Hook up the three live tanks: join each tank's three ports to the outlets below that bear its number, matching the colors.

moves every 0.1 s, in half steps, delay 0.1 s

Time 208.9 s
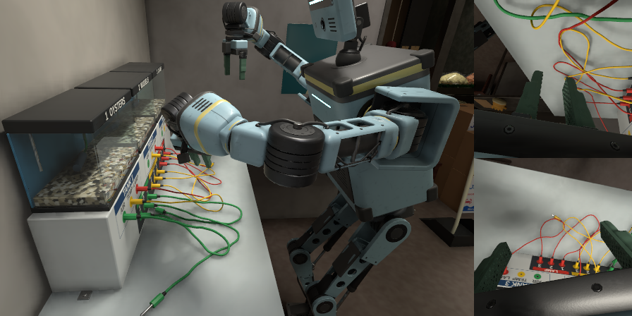C525 R497547526500600500547500412110e534521587 L475596439518587547407500536026e522552361

B500491500
B500487500
B501482500
B501478500
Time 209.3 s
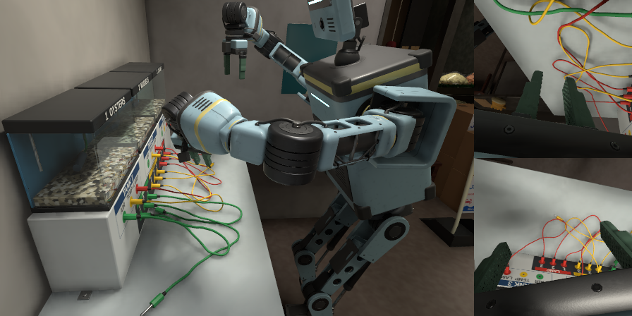C525 R497547529500600500547500412110e534521591 L474596442518587547407500536026e522552365

B500475500
B500472500
B501469501
B501466501
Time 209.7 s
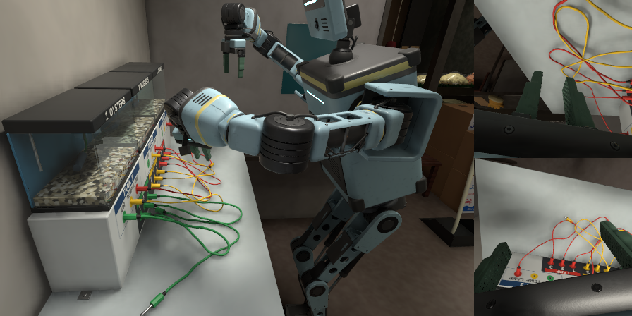C525 R496547540500600500547500412110e533521602 L474596453518587547407500536026e521552375

B501464500
B501464500
B501463500
B500463500
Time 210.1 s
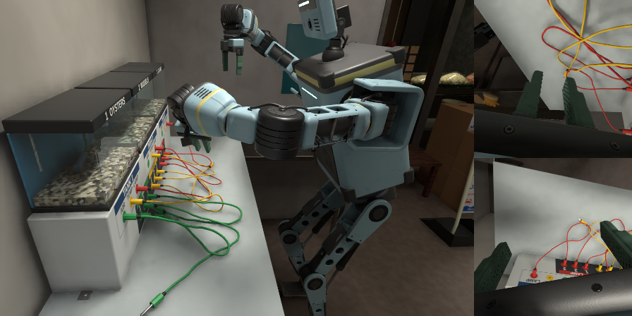C525 R495547556500600500547500412110e531521617 L472596468518587547407500536026e520552390

B500463500
B501465501
B501466501
B501468500
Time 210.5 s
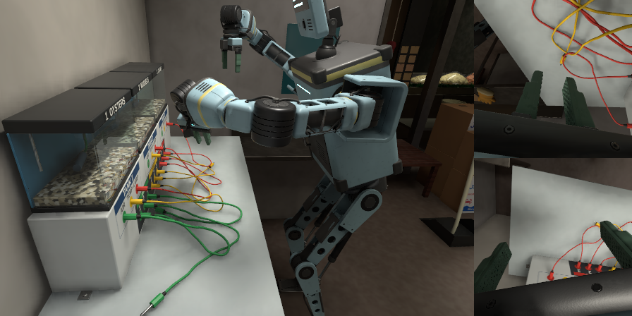C525 R493547573500600500548500412110e530521636 L471596486517587547407500536026e519552410

B501471500
B500474500
B500477500
B500481500
